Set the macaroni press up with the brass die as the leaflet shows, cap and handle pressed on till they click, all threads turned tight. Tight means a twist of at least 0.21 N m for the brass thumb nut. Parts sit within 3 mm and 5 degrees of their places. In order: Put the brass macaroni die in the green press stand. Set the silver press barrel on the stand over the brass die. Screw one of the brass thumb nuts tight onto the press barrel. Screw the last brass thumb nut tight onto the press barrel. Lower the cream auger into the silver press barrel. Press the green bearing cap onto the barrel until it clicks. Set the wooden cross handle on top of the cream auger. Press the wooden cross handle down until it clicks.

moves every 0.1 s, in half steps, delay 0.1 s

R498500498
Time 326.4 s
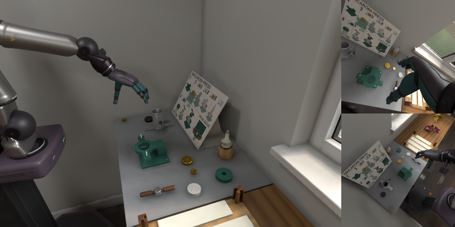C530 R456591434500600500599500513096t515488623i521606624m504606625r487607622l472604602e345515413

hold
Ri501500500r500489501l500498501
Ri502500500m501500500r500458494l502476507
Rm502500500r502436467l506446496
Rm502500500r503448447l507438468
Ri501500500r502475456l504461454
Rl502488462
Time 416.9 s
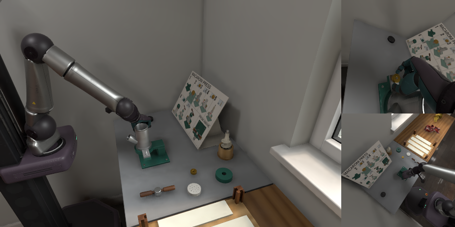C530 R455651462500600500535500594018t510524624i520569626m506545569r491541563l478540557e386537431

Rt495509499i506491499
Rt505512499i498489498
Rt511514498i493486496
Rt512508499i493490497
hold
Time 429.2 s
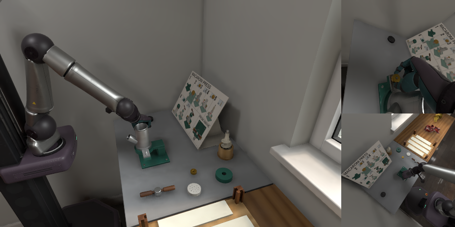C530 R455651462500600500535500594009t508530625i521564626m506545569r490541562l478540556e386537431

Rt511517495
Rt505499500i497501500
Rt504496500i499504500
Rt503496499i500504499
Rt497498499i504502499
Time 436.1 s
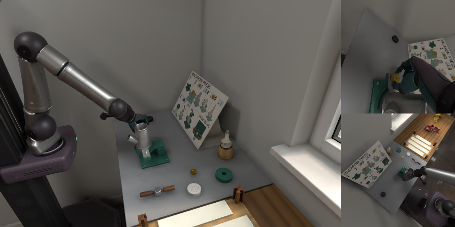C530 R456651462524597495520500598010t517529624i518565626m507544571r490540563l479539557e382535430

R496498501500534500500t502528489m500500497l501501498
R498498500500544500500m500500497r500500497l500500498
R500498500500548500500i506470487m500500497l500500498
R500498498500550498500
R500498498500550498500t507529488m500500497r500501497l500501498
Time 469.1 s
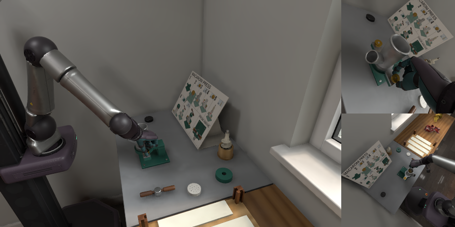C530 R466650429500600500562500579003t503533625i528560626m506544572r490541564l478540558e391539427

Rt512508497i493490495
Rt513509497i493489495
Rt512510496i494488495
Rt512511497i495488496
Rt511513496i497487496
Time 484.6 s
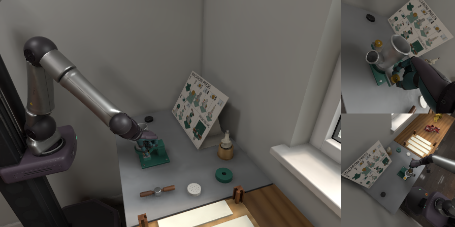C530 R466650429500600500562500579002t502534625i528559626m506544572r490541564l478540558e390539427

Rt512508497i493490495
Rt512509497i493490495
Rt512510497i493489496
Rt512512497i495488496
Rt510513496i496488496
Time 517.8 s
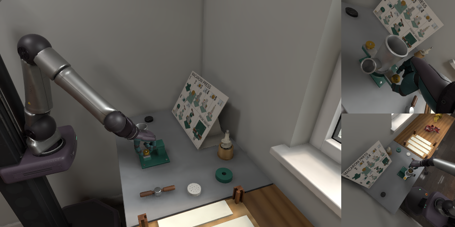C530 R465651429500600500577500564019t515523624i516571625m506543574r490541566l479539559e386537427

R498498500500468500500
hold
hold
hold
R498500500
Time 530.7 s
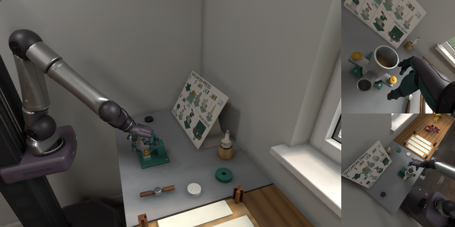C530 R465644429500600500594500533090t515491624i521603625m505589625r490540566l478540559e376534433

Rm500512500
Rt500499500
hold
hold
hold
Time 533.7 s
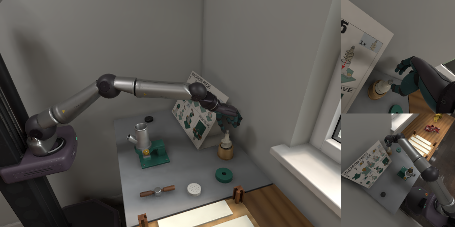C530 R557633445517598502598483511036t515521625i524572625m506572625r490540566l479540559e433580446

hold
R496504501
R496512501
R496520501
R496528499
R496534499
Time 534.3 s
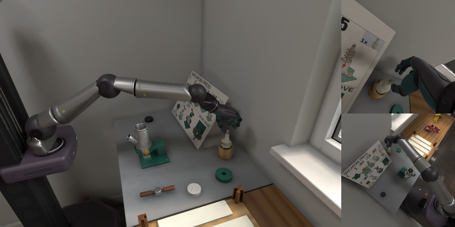C530 R557635445517598502598483511036t515521625i524572625m506572625r490540566l479540559e433580447

R496536499t500506500i500496500m500496500
R498534500
R498532500i500496500m500496500
R498524500i500499500m501500500
Rt500508498i500497499m500497499r500500499l500500499
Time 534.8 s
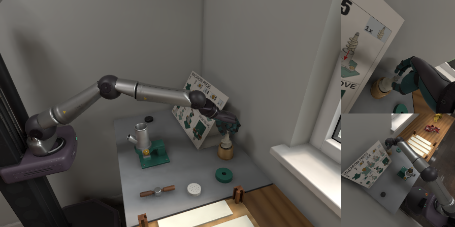C530 R557643445517598502598483511026t515527625i523568625m506568625r490540566l479540559e434582447

Rt500503499i500499500m500499500r500500499l500499500
Rt500508498i500496499m500496499r500500498l500500498
Rt500501501i500497501m500497501r500500501l500500501
Rm500497501l500500501
Rt500500501i500497501m500497501
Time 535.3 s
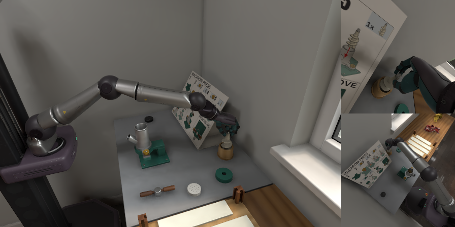C530 R557644445517598502598483511016t515533624i524565625m506565625r490540565l479539559e434582447

Rt500503500i500495500m500495500
Rt500504500i500494500m500495500
Rt500504500i500494500m500495500
Rt500501499i500498499m500499499
Rt501508497i499496498m500497498r500500498l500500499
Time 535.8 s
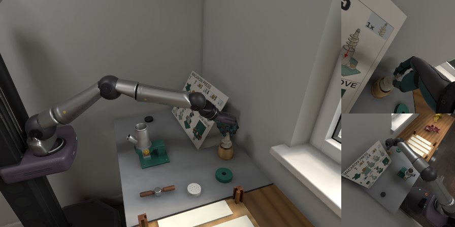C530 R557643445517598502598483511011t515533625i524559626m506559626r490540566l479539560e434582447

Rt502516494i499494497m500494497r500500497l501500497
Rt502519493i498492497m500493497
Rr500500497
Rt501517494i498491497m499492497r500500497l501500497
hold
Rr500500497
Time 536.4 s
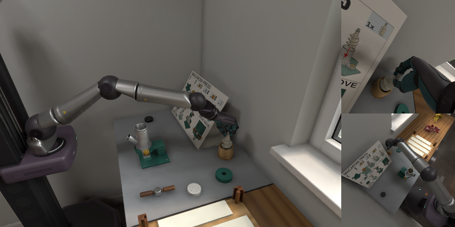C530 R557644445517598502598483511009t515535624i523559625m506559625r490540562l479539556e434582447

Rr500500497l500500498
hold
hold
Rr500501498l500501498
R498486500
R498466500
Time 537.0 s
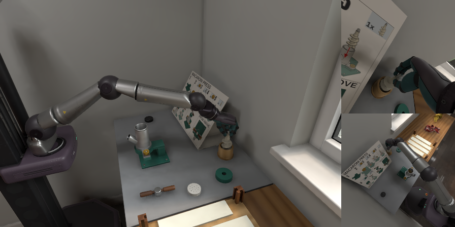C530 R557644445517598502598483511009t515535624i523559625m506559625r491540558l479540552e434582447

R498438500r499501499l500501499
R496414499e493488502
R484396498500496500500e485470501
R463386499500490500500r500502499l500501500
R436386499500484500500
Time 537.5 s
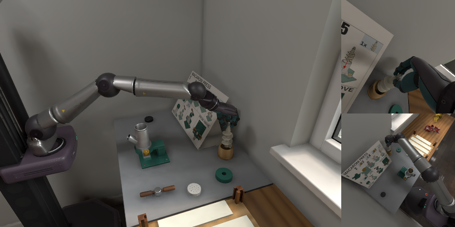C530 R556630445517598502598483512009t515535624i523559625m506559625r490541556l478541551e433579447

R410396496500480500500
R389410498500476500500
R377424499500476500500
R368434501500474500500
R364442500500474502500
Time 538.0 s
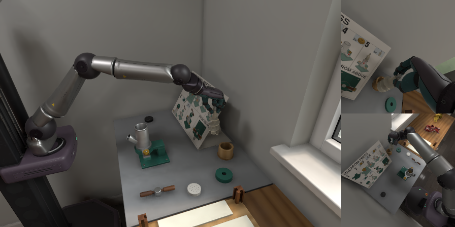C530 R535610445518598505595482527008t515535624i523559625m506559625r490543556l478542551e414554444

R362450501500474502500
R360454499500476502500
R360458499500476502500e387438483
R358462498501476502500e386446484
R358466498501474502500e386454486
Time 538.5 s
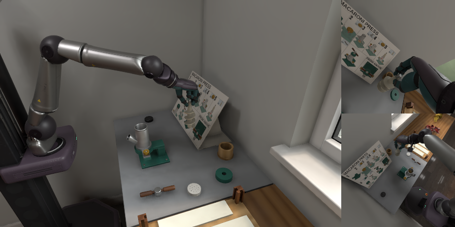C530 R508601445516598507589482542008t515535624i523559625m506559625r490543556l478542551e391539440

R356468498500474502500
R356470498500474502500
R356474498500476502500
R363478497501476502500
R373482498501478502500
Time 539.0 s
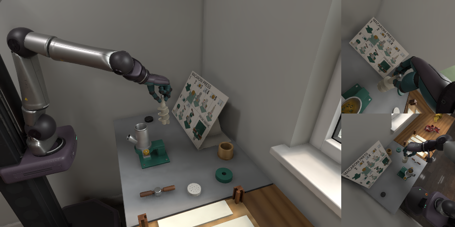C530 R483596445515598509582482555008t515535624i523559625m506559625r490543556l478542551e372533438

R387488497500480500500
R402492498500484500500
R420502499500488502500
R441512498500492502500
R462516497
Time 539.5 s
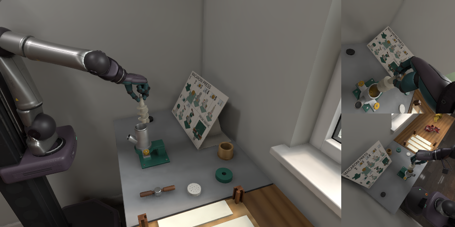C530 R463594445514598511575482564008t515535624i523559625m506559625r490543556l478542551e354531437

hold
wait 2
R498500500
hold
hold
R498502500
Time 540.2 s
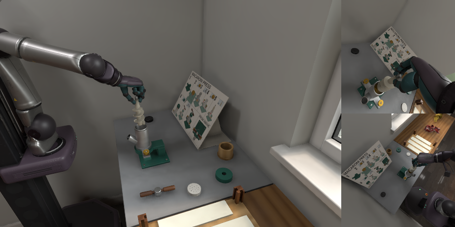C530 R459596445513599511574483565008t515535624i523559625m506559625r490543556l478542551e350531437

R498506501500500498500
R498510501501500496500
R498512501
R498514500
R498514500
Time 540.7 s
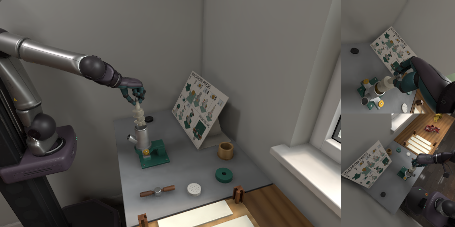C530 R459598445515598511573481565008t515535624i523559625m506559625r490543556l478542551e350531437

R498514500
R498514500
R498514500
R499514498
hold
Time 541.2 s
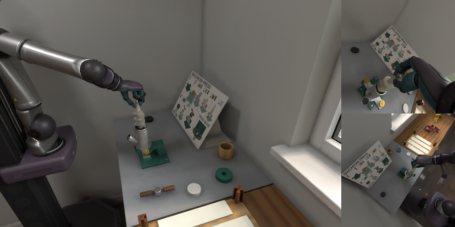C530 R459601446515598511573481565008t515535624i523559625m506559625r490543556l478542551e351531437

hold
hold
hold
R500514500
R500532500
R500552500
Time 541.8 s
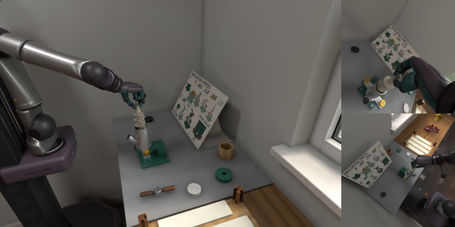C530 R459604445515598511573481565008t515535624i523559625m506559625r490543556l478542551e352531437

R500566498
R500574498
R500578498
R500572498t502516495m500492496
R500560498
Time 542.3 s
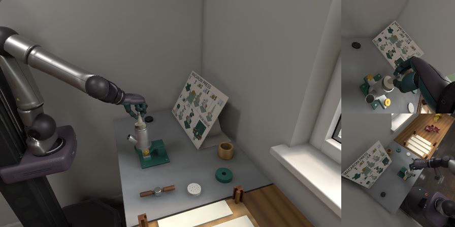C530 R459616445515598512573481565008t515535624i523559625m506559625r490543556l478542551e357531437

R498546500
R498532500
R498520500
hold
hold
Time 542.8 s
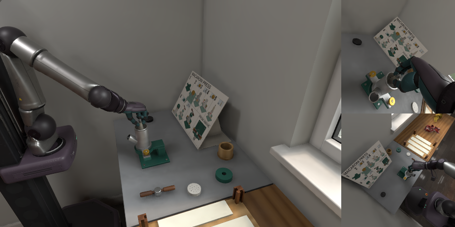C530 R460624445515598511573481565008t515535624i523559625m506559625r490543556l478542551e362531437

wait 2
Rt501508497i499495498m500496498
Rt500499500i500499500m500499500
Rt500498500i500502500m500502500
Rt500496500i500504500m500504500
Rt500496500i500505500m500505500
hold
Rr500500503l501498502
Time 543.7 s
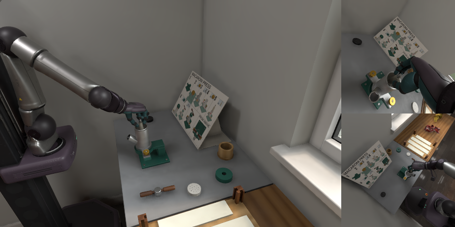C530 R460625445515598511573481565019t515530624i524564625m506564625r490543556l478542551e362532437

Rt500499500m500501500r500499504l501497503
R499484498t500493500i500507500m500507500r500498507l501498506
R498456500l500499505
R516440492500502500500r500500504
R550444479500508502500r500500502l500500502
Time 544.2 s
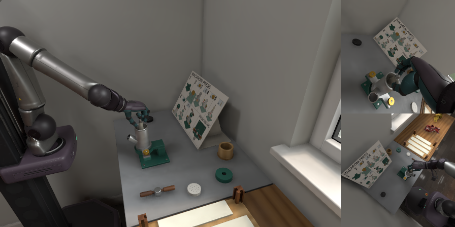C530 R460620445515598511574481565032t515523624i524571625m506571625r490541563l479539557e360531437

R587468466497514503500t500489500i500510500m500511500r500500502l500500502
R614496456497518505500t500478500i500522500m500522500
R627516451497522505500t500474500i500525500m500526500
R634530449497524505500t500481500r500499501
R634538449497524505500
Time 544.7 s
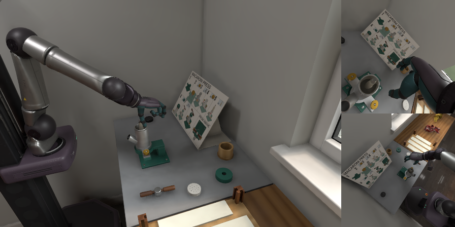C530 R478618438513599508580485558079t515501624i524595626m506594625r490541565l478539559e372533437

R634544449497524505500
R632548448497524505500i500501500
R632550448497526505500
R630554449497526503500
R630558449497526503500e620582505
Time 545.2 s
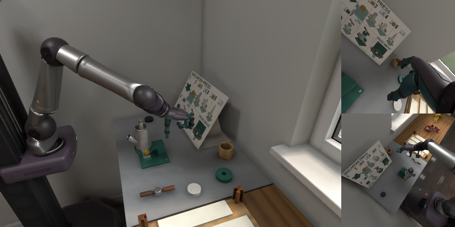C530 R504627428508600504589490544089t515495624i524599626m506599625r490540566l478539559e397542437

R627562451497524505500
R625568452497524505500
R622574456497524505500
R618580457497526505500
R607586458499524506500
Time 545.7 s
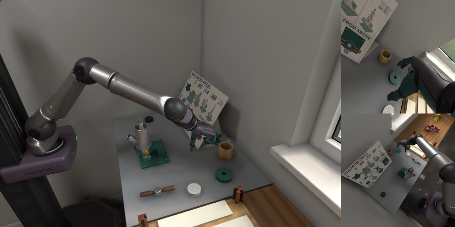C530 R529640418504600501596496529089t515495624i524599626m506599625r490540566l478539559e421560436

R593590465499522504500
R575588471499520504500
R555582478500518502500
R536574486500514502500
R521566491
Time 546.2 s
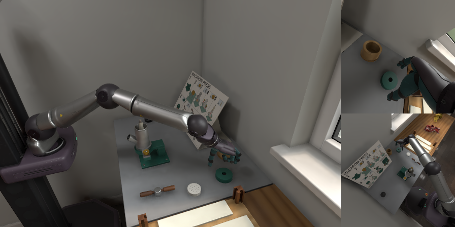C530 R546657412500600501599500515089t515495624i524599626m506599625r490540566l478539559e436585433

R509550496
R504530499
hold
hold
R498500501500502500500
